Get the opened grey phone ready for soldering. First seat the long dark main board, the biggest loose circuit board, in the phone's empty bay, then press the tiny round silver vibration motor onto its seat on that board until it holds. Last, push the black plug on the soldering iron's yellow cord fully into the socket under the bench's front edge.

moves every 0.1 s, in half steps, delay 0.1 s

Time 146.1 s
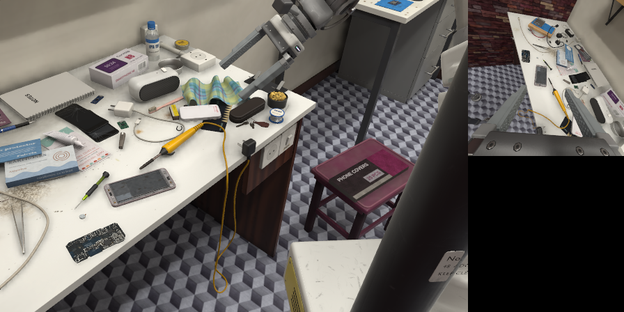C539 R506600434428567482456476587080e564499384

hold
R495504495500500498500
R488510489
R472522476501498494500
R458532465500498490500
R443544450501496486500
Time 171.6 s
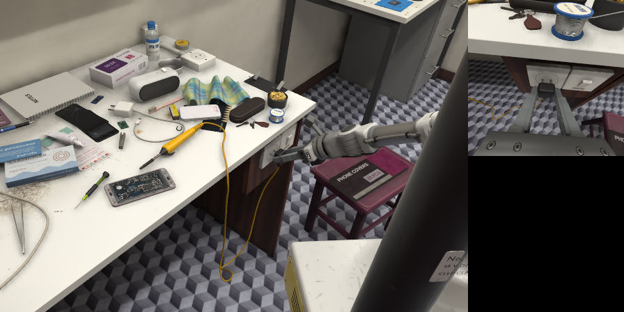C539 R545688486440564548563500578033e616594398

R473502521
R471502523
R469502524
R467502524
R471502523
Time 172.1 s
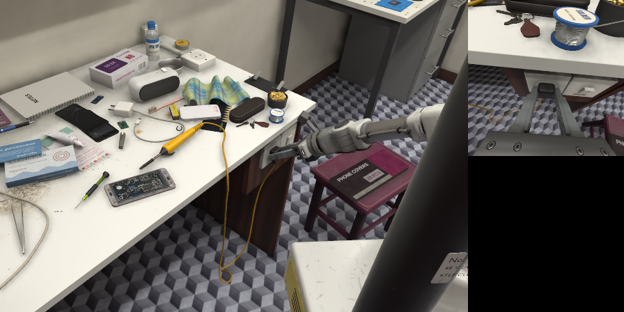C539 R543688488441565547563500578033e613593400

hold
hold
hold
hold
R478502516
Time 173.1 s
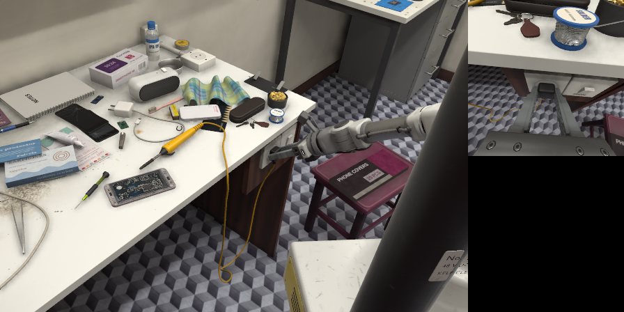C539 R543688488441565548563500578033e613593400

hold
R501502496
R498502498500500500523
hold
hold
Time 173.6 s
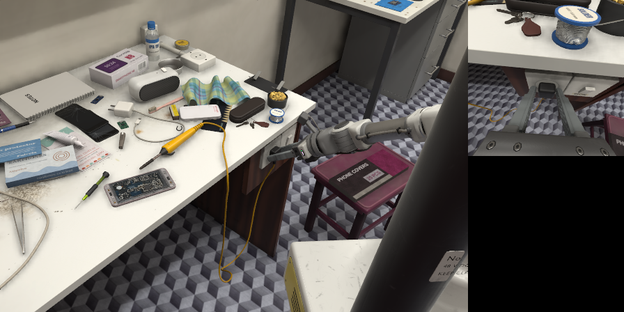C539 R543689488441565547563500578055e613593400

hold
hold
hold
R507498495502500500505
R517496487500500500514
R534490474
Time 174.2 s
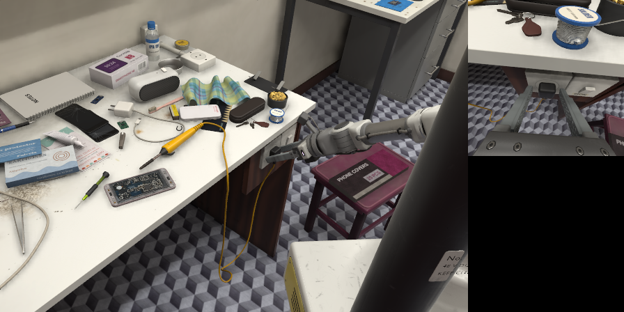C539 R543689487441565548563500578063e615593399

R546486464500500500508
R552480457
R549476459500500500503
R539480469
R527486479
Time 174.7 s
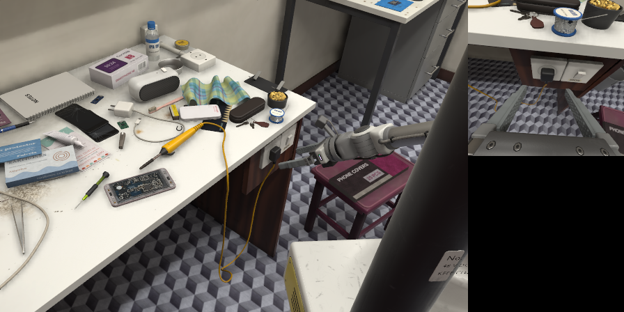C539 R555684478441565548563500578080e628587391

R511494488
R505496497
hold
hold
hold
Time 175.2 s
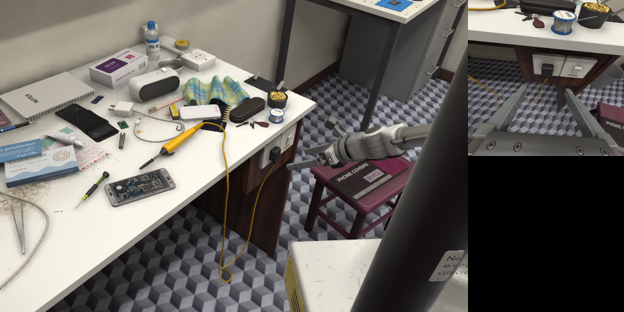C539 R557682476441565548563500578080e630586390

hold
hold
hold
hold
hold
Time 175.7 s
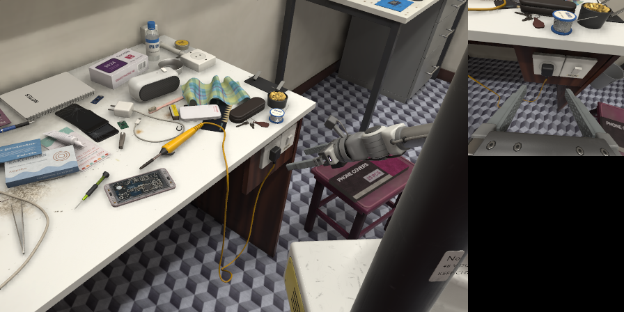C539 R557682476441565548563500578080e630586390

hold
hold
hold
hold
hold
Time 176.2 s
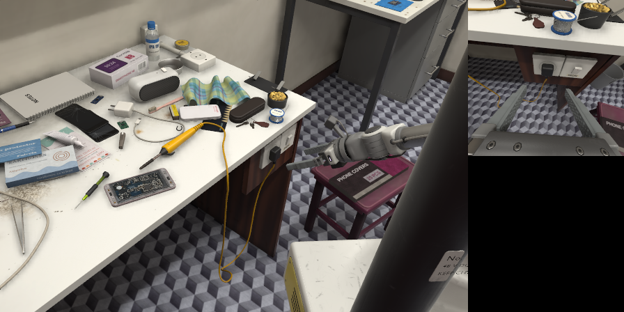C539 R557682476441565548563500578080e630586390

done
